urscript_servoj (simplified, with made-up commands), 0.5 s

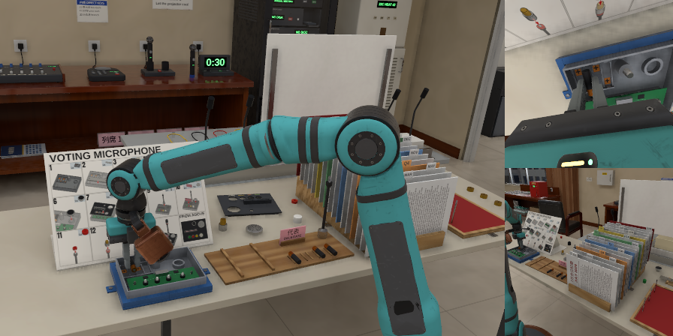R joints -70 14 99 0 67 -130, 307 668 44, 0 0 -100, 33 -94 0, 13. Base. Camera -783 507 737, 92 -10 -37, -9 -99 7
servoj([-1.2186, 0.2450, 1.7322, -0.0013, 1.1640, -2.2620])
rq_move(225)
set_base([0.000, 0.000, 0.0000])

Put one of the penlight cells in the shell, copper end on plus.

servoj([-1.2192, 0.2520, 1.7457, -0.0012, 1.1436, -2.2613])
rq_move(236)
